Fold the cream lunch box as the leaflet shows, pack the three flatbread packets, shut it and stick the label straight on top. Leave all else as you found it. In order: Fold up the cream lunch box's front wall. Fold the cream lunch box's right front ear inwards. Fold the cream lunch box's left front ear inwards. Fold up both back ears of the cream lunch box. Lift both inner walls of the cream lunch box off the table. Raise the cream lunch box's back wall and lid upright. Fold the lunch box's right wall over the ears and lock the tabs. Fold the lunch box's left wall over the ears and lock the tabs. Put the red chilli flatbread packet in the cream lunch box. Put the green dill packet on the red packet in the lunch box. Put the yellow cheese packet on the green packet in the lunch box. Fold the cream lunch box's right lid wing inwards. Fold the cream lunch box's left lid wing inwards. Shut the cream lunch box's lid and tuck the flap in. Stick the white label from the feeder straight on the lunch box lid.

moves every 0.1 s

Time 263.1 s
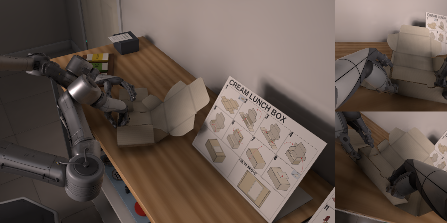C538 R455719512498600500592501540000t518545633i526560636m507556635r489551629e446686415 L456718549539574445414509450061t514479635i524408637m506396633r489387631e348712617

Rt495529486i495478490 Lt495533497i501482498m500496502r500505500
Rt495529486 Lt494541493i501477496m500487500r499499500
Rt495529486i495479490r500498499 Lt497518497i500488498
R500499500500500500500t495530486 Lt500501500i500497499r500496500
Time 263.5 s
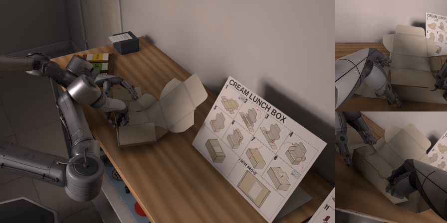C538 R455719512498600500592502540000t518544633i526559636m507556635r489552630e446686415 L456718550540574445414509450104t508517631i525387635m506390635r488389631e348712617

Rt495529486 Lt501493503i500501501
R500500499t494529486i497477489m499496498 Lt501494502
Rt494529486
Rt494529486
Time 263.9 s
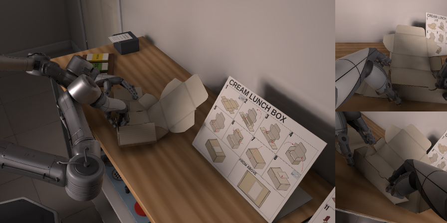C538 R455719512498600500592501539000t518544633i524559636m506556635r489553630e446686415 L456718550540574445414509450104t509509633i525388635m506389635r489388631e348712617

Rt494529486 L499498500500501501500t500502499i500498499m500497499r500498500
Rt494529486 L499490502498505505500t500503499i500497499m500496499r500497499
Rt494529486 L499480504496510509500m500497499
Rt494529486 L498474504495512512500
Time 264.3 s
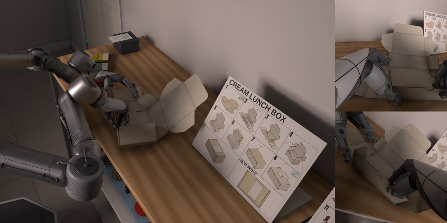C538 R455719512498600500592501539000t518544633i524559636m506556635r489553630e446686415 L455714550531575441410502456104t509512632i525385634m506385634r489385630e349705621

Rt494529486i496478489 L499473505495510512500
R499499499500496500500t493529486 L503475504496500509500
R499499499500493500500t493529486 L508479503497490506500
R499500499501492500500t493529486 L514487503498487503500
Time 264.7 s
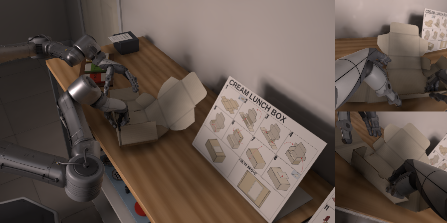C538 R455719512499600499590501544000t518544633i525558636m506556635r489553631e446686414 L456705552520574435411487457104t508512632i525385634m506385634r489385630e354693623

R499500499501493500500t493529486i495479490 L517494504499490502500
R499502499500494500500t493529486 L519502505500495501500e514498493
R499503500500495500500t493529486i495479490r500498499 L521507506
R499504500t493529486i494481491 L522509507
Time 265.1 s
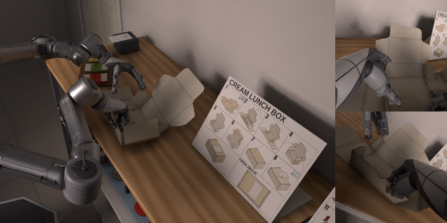C538 R455719512499600500586501551000t517544634i527558636m506556635r489553630e446686412 L465705554524573436415484450104t508512632i525385634m506385634r489385630e360692621

Rt493529486i494480491 L521509507
Rt493529486i497477489 L513505504
Rt493529486i499476488
Rt492529486i497477489 L500499500
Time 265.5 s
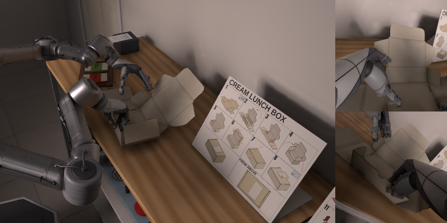C538 R455719512499600500585501552000t518544633i524558636m506556635r489553630e445686412 L471707556524573437415484450104t508512632i525385634m506385634r489385630e362693619

Rt492529486i496478489
Rt492529486i495479490 L499501500499499500500
Rt492529486i495480490 L493505502495497497500
Rt492529486 L488510504492495495500
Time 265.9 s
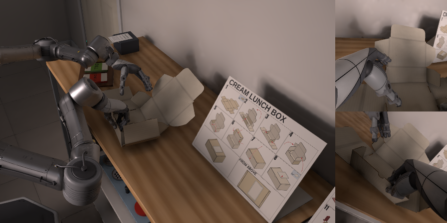C538 R455719512499600500586501552000t517544633i526558636m506556635r489553630e445686412 L470708556526571435416484448104t508512632i525385634m506385634r489385630e361695619

Rt492529486 L488512503493496496500
Rt492529486i497478489 L493511498497498498500
Rt492529486 L498507494
Rt492529486 L500504492
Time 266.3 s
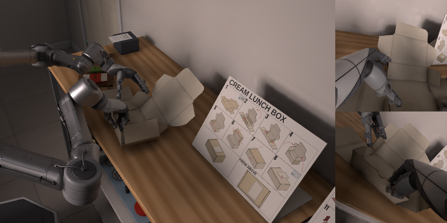C538 R455719512499600500585501552000t518544633i523558636m506556635r489553630e445686412 L467712556532566432417485446104t508512632i525385634m506385634r489385630e355702619

Rt492529486 L499504494
Rt492529486i497478489 L497505496
Rt492529486r500498499 L494502496
Rt492529486 L490499495
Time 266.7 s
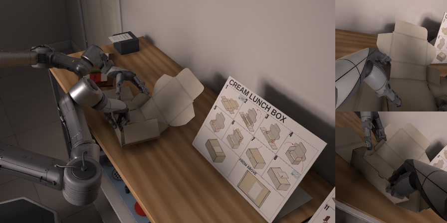C538 R455719512499600500585501552000t517544633i524558636m506556635r489553630e445686412 L466714554532566432417485446104t508512632i527383633m506385634r489385630e355704618

Rt492529486 L488498494
Rt492529486 L487498494i497503501
Rt492529486 L487499494i497504501
Rt492529486 L487500495i496505501
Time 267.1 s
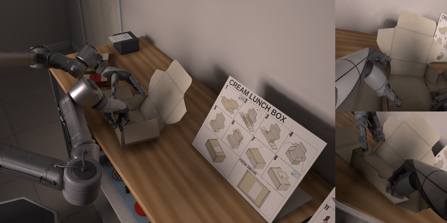C538 R455719512499600500586501552000t518544633i524558636m506556635r489553630e445686412 L461713552533566433417485446104t508512632i527383633m506385634r489385630e353705619

Rt492529486r500499500 L487501495i496505501
Rt492529486 L487502495i496505501e494500503
Rt492529486 L487504494500500500500i496504501e493501503
Rt492529486r500498499 L488505494i496504501e493505501
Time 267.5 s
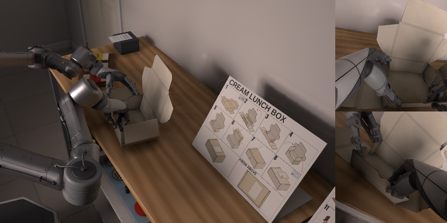C538 R455719512499600500586501552000t518544633i524558636m506556635r489553631e445686412 L456713551533566433417487446104t508512632i526386633m506385634r489385630e350705620

Rt492529486 L492504496e497503500
Rt492528486 Li495503501
Rt492529486 L499502499i495502501
Rt492529486
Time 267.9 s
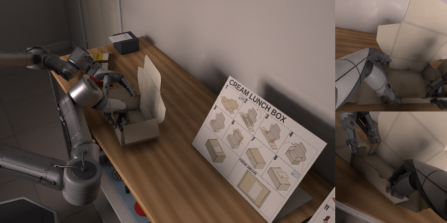C538 R455719512499600500586501552000t518544633i524558636m506556635r489553630e445686412 L454713550534566433417487446104t508512632i526387634m506384634r489385630e348706620

Rt492529487m500496498 L499503499500501501500m501501501
R500503500t492529487 L499504500501502498500i495501500
Rt492529487 L498506501502502496500
R500503500t492529486 L498507501502502494500i495500500m502501500
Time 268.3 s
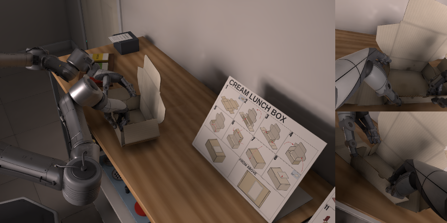C538 R455719512499600500585501552000t517544634i524558636m506556635r489553630e445686412 L454714550535566434415492447104t508512632i525387634m506385634r489385630e347708620

Rt492529486 L498508500502501493500
Rt492529486 L498508500502501493500
Rt492529486 L499508500502501494500i495500499
Rt492529486
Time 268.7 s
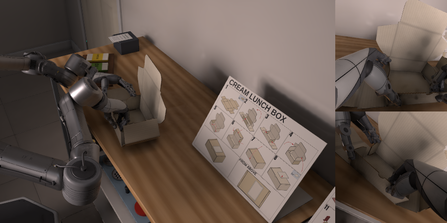C538 R455719512499600500585501552000t517544633i524558636m506556635r489553630e445686412 L454716550541564436414504449104t508512632i525385634m506385634r489385630e342713619

Rt492529486
Rt492529486
Rt492529486
Rt496521491i497483492m500497498r500499500 Li494502501
R500501500t497508498i499494498m500499500 Lm502501501
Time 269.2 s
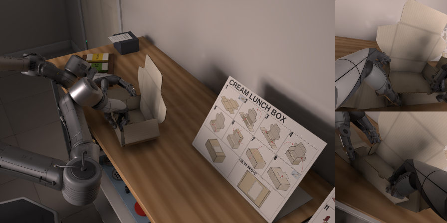C538 R455719512499600500585501552000t517544633i524558636m506556635r489553630e445686412 L454716550542564436414505449104t508512632i525385633m506385634r489385630e342714619

R499500500t500499500i500501500m500501500r500501500
R499500499
Ri500501500m500501500r500501500 Li494503500
Rt500500499m500501500r500502500
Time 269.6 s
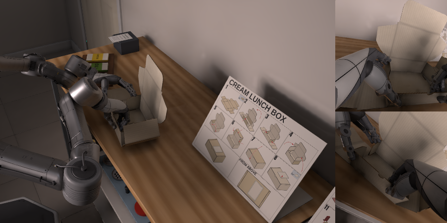C538 R455719512499600500585501552001t517541634i524560636m506557635r489554631e445686412 L454716550542564436414506449104t508513632i525384634m507385635r489385630e342714619

R499497500t500499500i500501500m500502500 Lm502501500
R499486500t499495500i500505499m500506500r500506500
R499475499t498490500i500511499m500510500r500509500 Li493504501
R501471496501497499500t498488500i500512499m500512500r500514501
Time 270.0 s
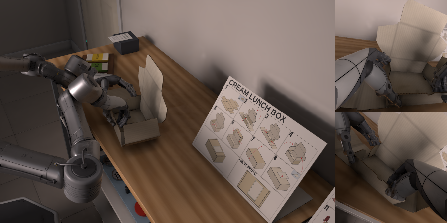C538 R455714512499600500585501552011t516537634i524564635m506563635r489560630e446683412 L454716550542564436414506449104t508513632i525384633m507385634r489385630e342714619

R504473492501492499500t498488500i501511500m500512500r500510500 Lt500499500i493505502
R507477486502487498500t498490500i501508500m500511500r500514501
R510481482503484497500t499495500r500510500
R511483481504482497500
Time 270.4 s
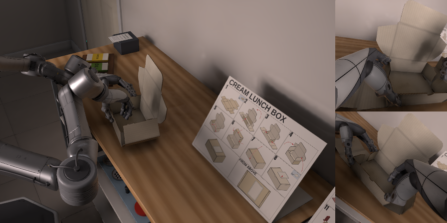C538 R458704507502600503575497566037t514524634i525577635m506577635r489576631e445677403 L454716550542564436414506449104t508513632i525385634m507385634r489385630e342714619

R511482481504482497500e488488462 Li494505501m501501500
R511483481504482497500e487487463
R511484480504482497500t500499500i500501500m501501500r500501500 Li494504500
R513488480505482497500
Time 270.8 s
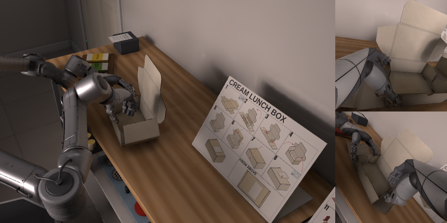C538 R462697500505599509555490583038t514524634i525578635m506578635r489579631e440672388 L454716550543564436414506449104t508513632i524385634m507386634r489385630e341714618

R515490480505482497500
R517495479506482498500
R519498478506483499500 Lm501500499
R520502478506483499500
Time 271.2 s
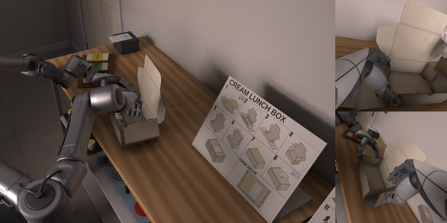C538 R470695491505598518531481593040t514523634i525578635m507579635r489579631e434669377 L454716550543564436414506449104t508513632i524385633m507386634r489385630e342714619

R521503478507483499500 Li495505502
R522503478507482499500 Lt500498501m500499501
R521503479506482499500 Lt500496501i499503500m499499500r500503501
R520505481507483499500 Lt500492502i500504501m499501500r500504501
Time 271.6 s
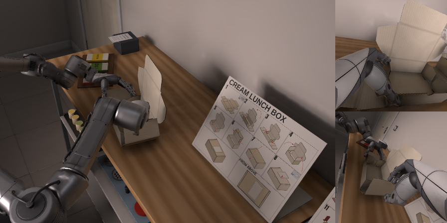C538 R479696482500596529506471596040t514523634i525578635m507579635r489579631e431671373 L454716550543564436414506449104t508512632i524385634m507385634r489385630e341714619

R518509483508484500500t500497500i500503500m500502500r500502500 Lt500492502
R517514486509485501500 Lt500494501i499504501
R515519489511485501500r500502500 Lt500493501i498505501
R514524492512486502500 Lt500493501
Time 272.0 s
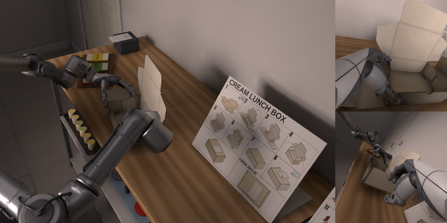C538 R486701477492591542485458589044t514521634i525581635m507581635r489581631e433681378 L454716550542564436414505449104t509509633i527385633m506386633r489389631e342714619

R513527494513488503500 Lt500491503i498507503m500504502r500503500
R512529496513488504500e510526530 Lt500494502i498506503r500504500
R511527497512488503500e511520533 Lt500496502i498505503m500502502
R506517499507493502500 Lt500499500i498503501
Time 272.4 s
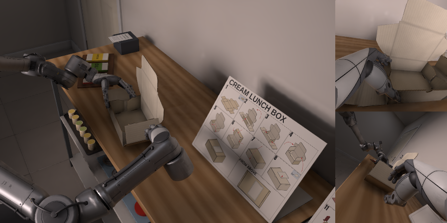C538 R491712475480580556473440575045t514520634i525581635m507581635r489581631e436693388 L454716550542564436414504449101t509506634i527387635m506389635r489392631e342714619

R501506500502497501500
Lt500499500
Li498500500
Lr500501500
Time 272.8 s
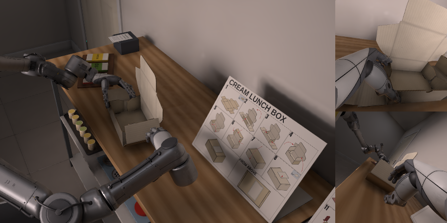C538 R492714475477578558472438573045t514520634i525581635m507581635r489581631e436694391 L454716550542564436414505449101t509506634i527389635m506389636r489392631e342714619

Lr500502500
R498501506502500500500t500499500i500501500m500502500r500501500
R495504515505500502500
R493505523508500503500t500497500i500503500m500503500r500503500
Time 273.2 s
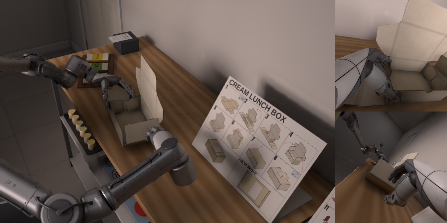C538 R491715478476576560472435571046t514520634i525582635m507582635r489582631e436696392 L454716550542564436414505449102t509506634i527389635m506389636r489394631e342714619

R492504525509500503500 Lt500501500
R492503525510501504500t499496500i500504500m500503500r500504500
R491502524511501504500
R490501525511500504500t499497500i500503500m499503500r500503500e498515514 Lt500499500
